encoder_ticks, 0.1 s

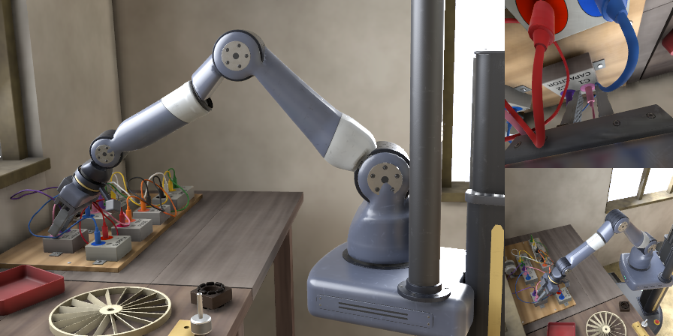R joints -20 54 64 -7 24 11, 718 232 64, 60 16 -79, -27 96 0, 24. Torso joints 428. Base. Camera -314 1203 458, 48 -86 -20, -88 -48 -4
1816,2659,2776,1963,2325,2169,24,428,0,0,2048

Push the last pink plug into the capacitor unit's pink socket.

1816,2651,2783,1963,2326,2169,25,428,0,0,2048
